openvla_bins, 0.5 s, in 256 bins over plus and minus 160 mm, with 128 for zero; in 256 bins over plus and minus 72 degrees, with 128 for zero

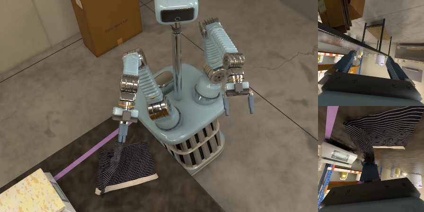R -148 131 1437, -14 99 4, 96 13 24, 3. L 339 25 1521, 8 99 -15, 100 -8 -1, 93. Camera 2250, -6 -59 -80

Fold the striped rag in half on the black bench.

161 155 170 127 117 134 9 128 128 128 128 128 128 252
